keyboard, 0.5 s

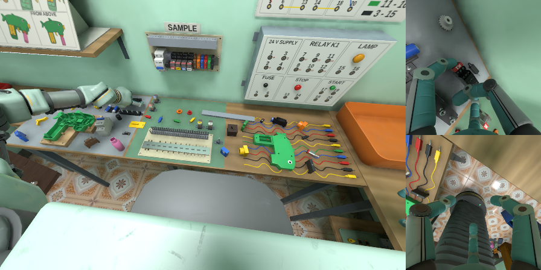R 518 388 41, 0 100 0, -12 0 -99, 73, tips 0 -45 147, 38 22 147, -38 22 147. L -370 508 597, 5 69 72, 5 -72 69, 62, tips 0 -27 104, 41 -19 147, -41 -19 147. Base. Head 7 55. Camera 547, 0 82 58, 100 0 0

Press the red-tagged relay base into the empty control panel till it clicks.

L> d32 r47 s70 k6 q11 l1 x15
